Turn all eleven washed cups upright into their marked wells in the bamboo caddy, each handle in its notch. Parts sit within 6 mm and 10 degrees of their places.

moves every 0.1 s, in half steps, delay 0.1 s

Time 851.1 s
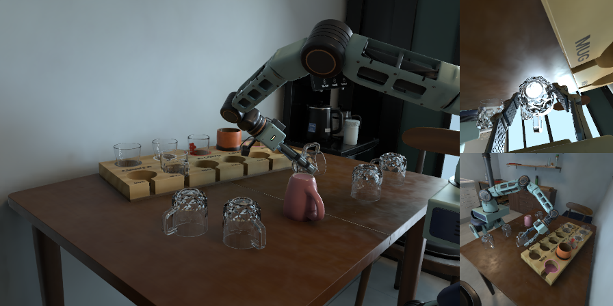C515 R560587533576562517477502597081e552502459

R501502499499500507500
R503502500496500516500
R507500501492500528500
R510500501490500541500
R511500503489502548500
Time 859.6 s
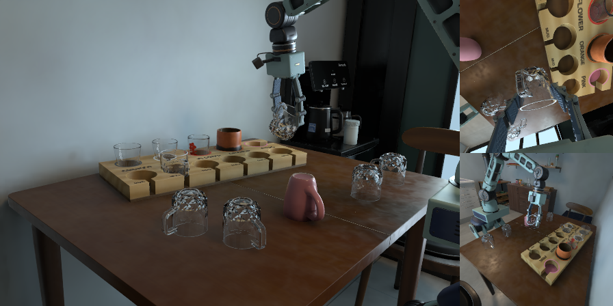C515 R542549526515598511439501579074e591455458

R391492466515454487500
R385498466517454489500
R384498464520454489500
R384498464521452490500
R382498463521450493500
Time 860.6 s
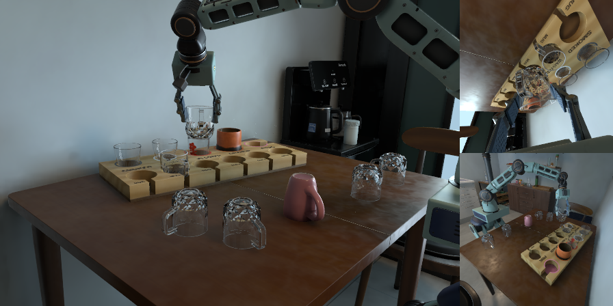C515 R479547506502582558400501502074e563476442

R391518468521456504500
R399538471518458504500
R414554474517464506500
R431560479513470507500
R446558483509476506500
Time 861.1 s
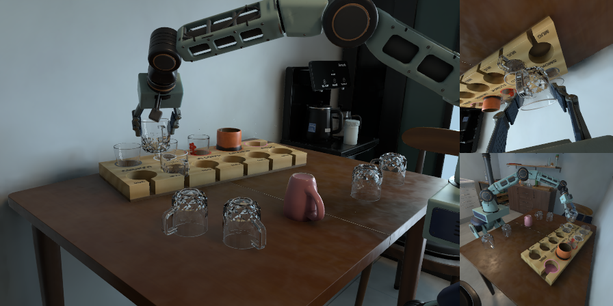C515 R453557498476570567406501466074e555488435

R466544492504484504500
R480528497503492503500
R492510500501496501500
R497502500
hold
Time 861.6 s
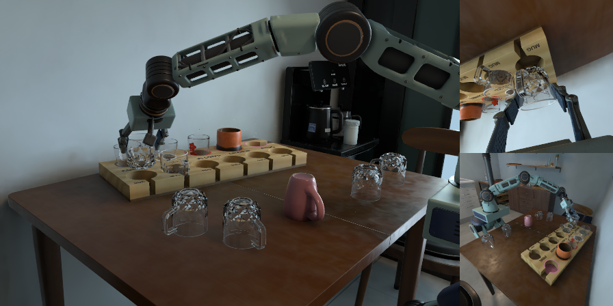C515 R445566496467567567410500456074e552494433

hold
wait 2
R500502500
R500508500500502503500
R500518500500506503500
R500526500500506503500
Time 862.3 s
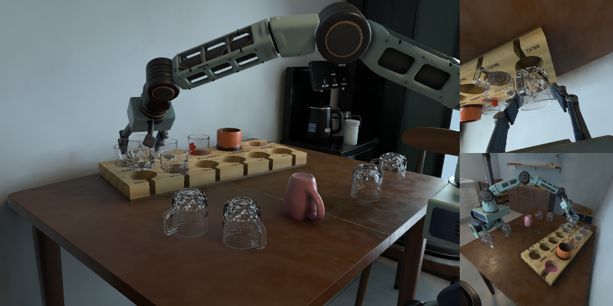C515 R445567496467567567410499457074e551495433

R500532500
R501532499500500503500
R501530499
R500528500
R500524500
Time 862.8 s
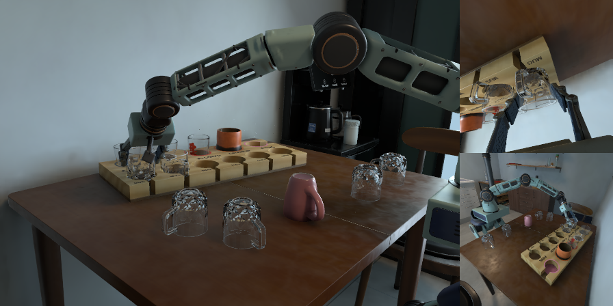C515 R445576496467566568409497459074e550499432

R500518500
R500512500
R500506500
hold
R501500499
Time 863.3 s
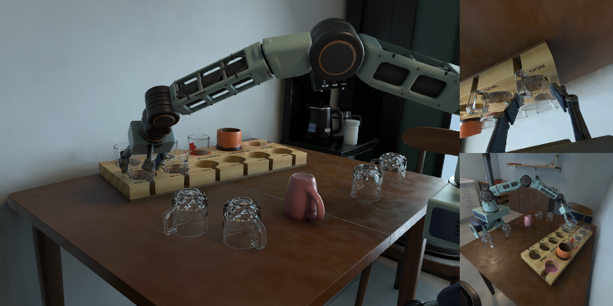C515 R445580496467566568409497459074e549502432

hold
hold
R500500500500502500510
R500500500500502500507
hold
hold
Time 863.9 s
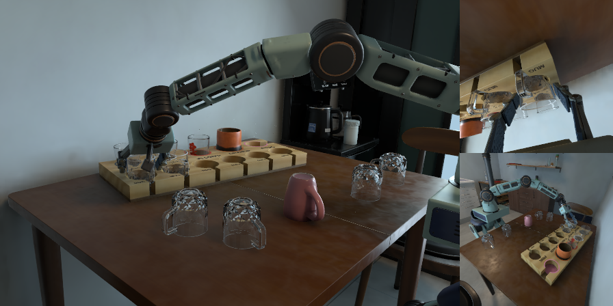C515 R445580496468566568409497459082e548502432

R503496497
R506484491
R511464480499500499500
R520446472497500497500
R534436466489504494527
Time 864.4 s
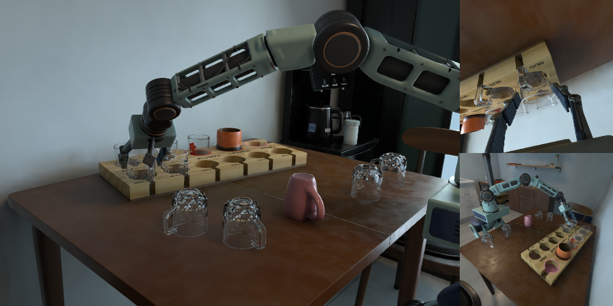C515 R447574493468567567409498459081e550499430

R553440468477510492500
R572454475466516486500
R586476478457518483500
R593492477452520483500
R597498475449522483500
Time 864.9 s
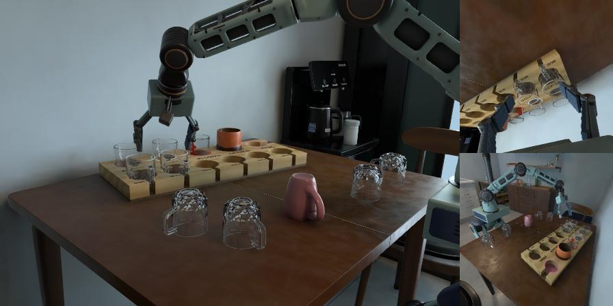C515 R465562485483585549404497471108e559480435

R597502472448522485500
R597502472446522489500
R597502472446522492500
R599502474443522492500
R597502472445522493500
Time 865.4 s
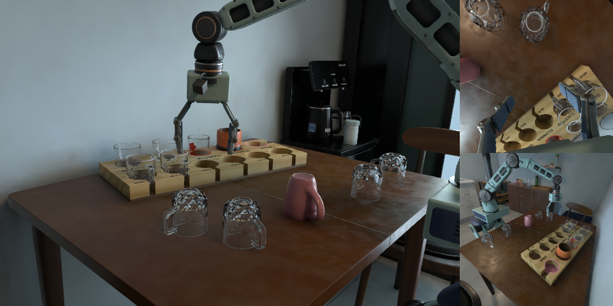C515 R491562478497600506400498492108e572466449

R595500472445522496500
R597500472445522499500
R597500475445522502500
R596500474445522505500
R596498474445522508500
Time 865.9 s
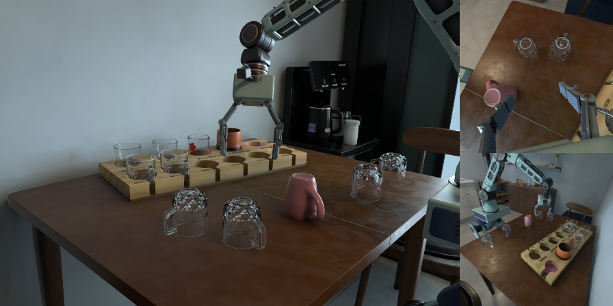C515 R517562470494590458401499513108e589457462

R592498475446522509500
R590502477448520510500
R578508478455518509500
R564514484463514509500
R545516488475510506500
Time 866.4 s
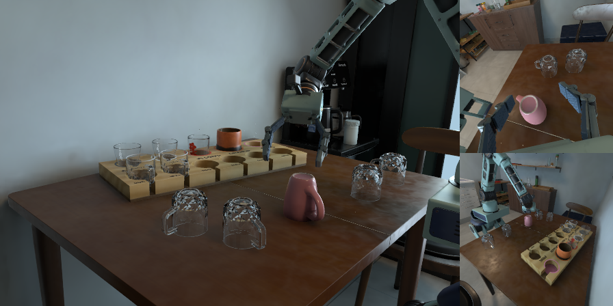C515 R541562464475562426405500532108e603455473

R527518493484506504500
R513514496
R504506499497500500500
hold
hold
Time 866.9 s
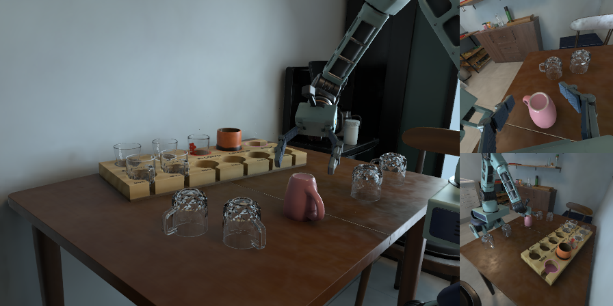C515 R546565462470553421407500536108e604458480

hold
hold
R501508501
R501518501
R500534500
R500546500
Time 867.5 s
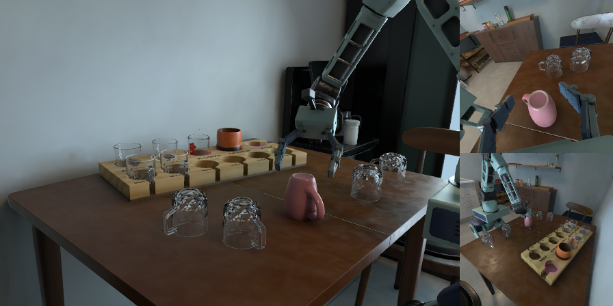C515 R546568463470553421407501536108e603459481

R500552500
R499550501501498499500
R499544501
R500536500
R500524500
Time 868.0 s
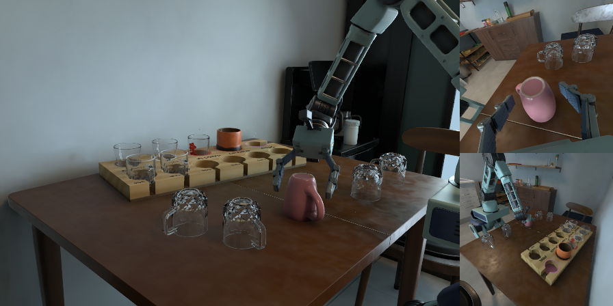C515 R546581462471553420406501535108e598467488

R500516500501500501460
R500506500501500501460
R500500500500502500460
R500500500500500500463
R501500501500500500500
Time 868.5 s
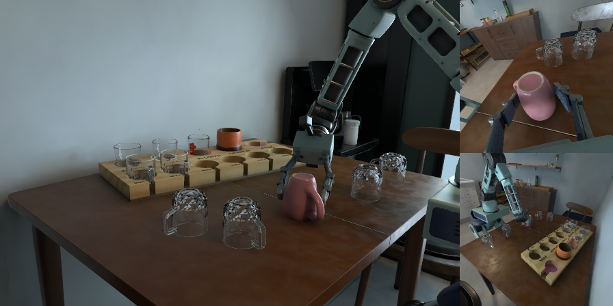C515 R546584462470553421406500535078e597469490

hold
R500498500500500500490
R500490500501500499490
R501476501503500497490
R501452507511498494500
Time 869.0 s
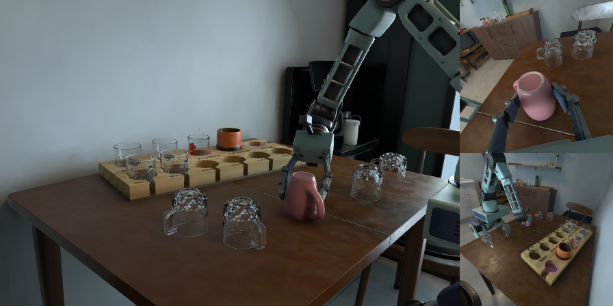C515 R546583463471554421406501535075e598468489

R503434514523496488500
R504438521532494481500
R504454527541494476500
R503476531546494476500
R505492532549492476500
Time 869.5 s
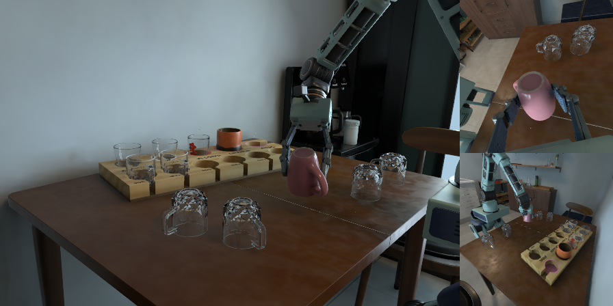C515 R547569468484578440405506532075e603453470

R505500532549490476500
R505500532549490476500
R505500535551488474500
R505500535552488476500
R503502534551486477500
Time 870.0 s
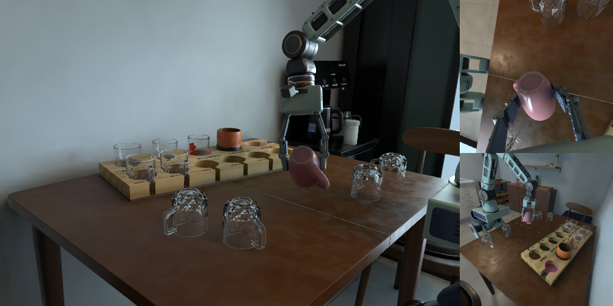C515 R548569477509598482405514527075e603448455

R505500532551486477500
R505500535552486478500
R506500534552484478500
R506506534551482477500
R505514532549484478500
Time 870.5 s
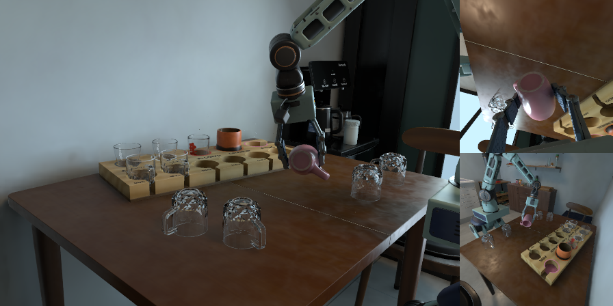C515 R550569487528591532405521522075e596449444

R503526528545484483500
R503534523537486486500
R503536517525490488500
R504530510515494493500
R503516503
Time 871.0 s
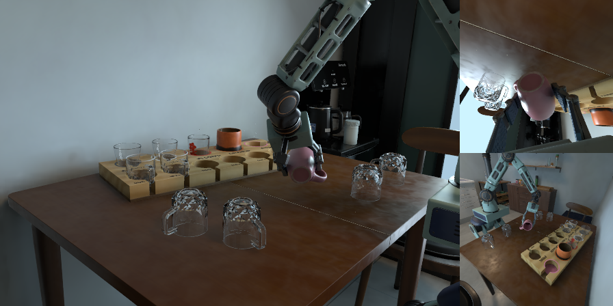C515 R550577493533570563406527519075e581457436

hold
R500500500
hold
hold
R501504499
R500512500
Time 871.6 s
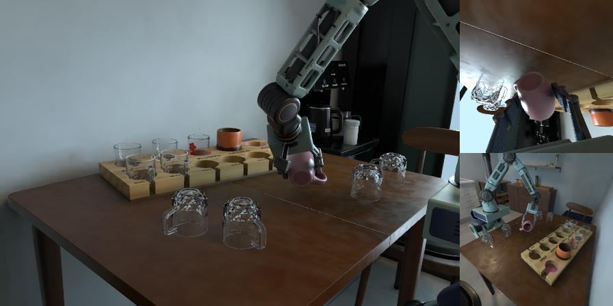C515 R550578493533569564406527519075e579459435

R500520500
R500528500
R500528500
R500524500
R500514500
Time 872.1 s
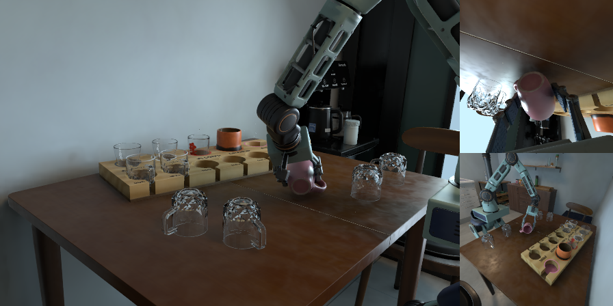C515 R551585493533569564406527519075e575463434

R500508500500500500510
hold
hold
hold
hold
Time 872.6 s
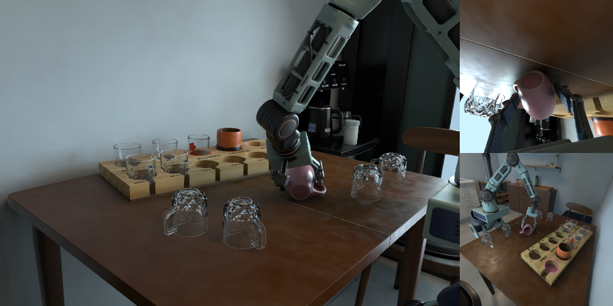C515 R551587493533569564406527519085e573464434

R500500500493502501500
R500500503483504503500
R503500508469508506500
R504500510459512507500
R503500511453514510500
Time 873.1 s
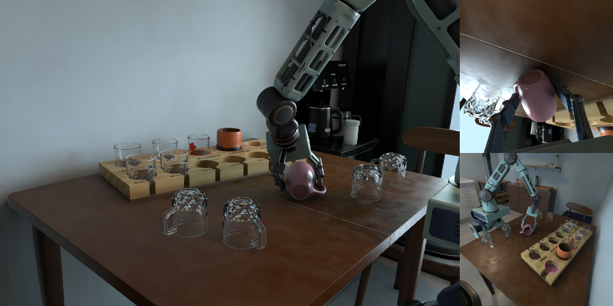C515 R551587494533580550406527519086e577461440

R502498513449514512500
R502498513446514512500
R502498513446514512500
R502498513446514512500
R503498511446514512500
